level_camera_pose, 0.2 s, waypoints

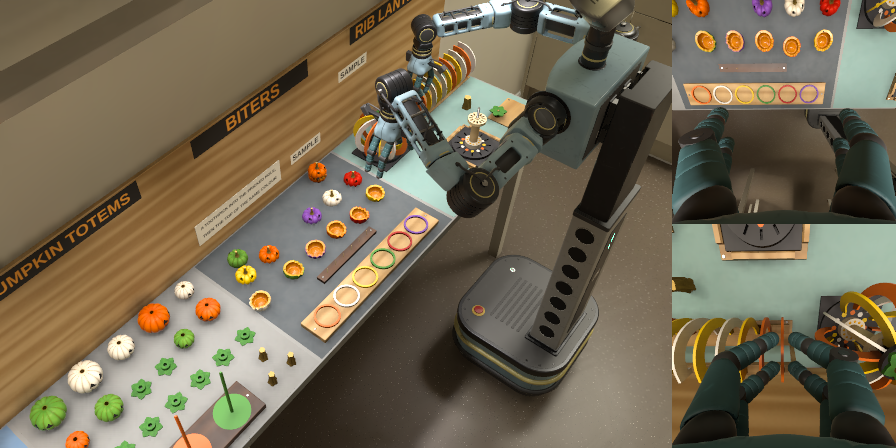R 243 1343 1757, 0 100 0, -63 0 -77, 9, tips 19 -13 131, 19 12 131, -19 12 131, -19 -12 131. L 118 1174 1261, 0 100 0, 64 0 76, 112, tips 19 66 131, 19 -66 131, -19 -66 131, -19 66 131. Base. Camera 1514, -1 75 66, 100 2 0
R561836689500600500437500423009t500500500i500500500m500500500r500500500 L529794565500600500564500576112t500500500i500500500m500500500r500500500 B500500500

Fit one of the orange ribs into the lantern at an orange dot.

R560840691500600500437500423009t500500499
